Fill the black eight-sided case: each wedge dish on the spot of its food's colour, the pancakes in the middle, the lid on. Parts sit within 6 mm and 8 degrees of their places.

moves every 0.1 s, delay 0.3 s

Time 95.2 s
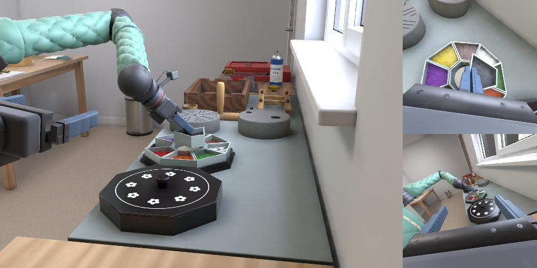C518 R450540391531507595594512469110e331591290 L490591534563570532546500411002e425523634

L478499505500481501500e515501485
L478499504500481500500e515492485
L478499504500481500500e515482483
L478499505500480501500e514478483
L477499505500480501500e513482482
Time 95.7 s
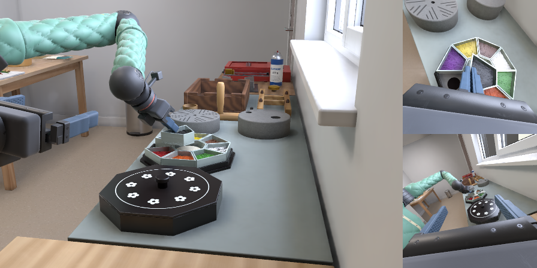C518 R450540391531507595594512469110e331591290 L479592537548571552574500433002e431523628

L477499504500481500500e511482484
L479500503500482500500e510481485
L480500504500483501500e508483486
L484500503499486501500e505491492
L489501502499491500500
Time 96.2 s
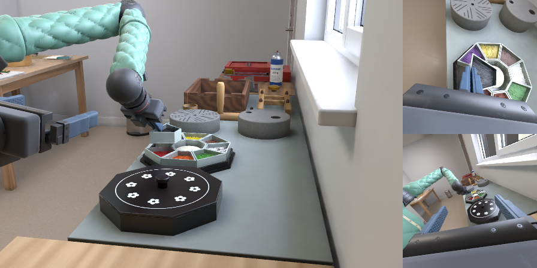C518 R450540391531507595594512469110e331591290 L467592539527570566593499463002e437512620

L494501502500495500500
hold
hold
L499499500
hold
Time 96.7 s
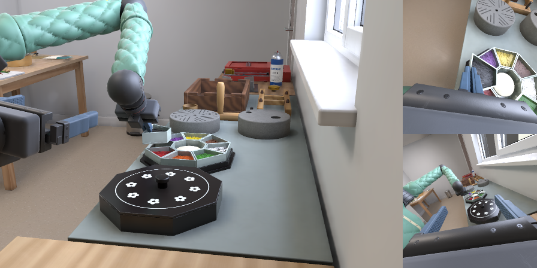C518 R450540391531507595594512469110e331591290 L461593540513570570598500481002e438510619

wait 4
L500500501
hold
L499499501
hold
hold
L500503501499500499500
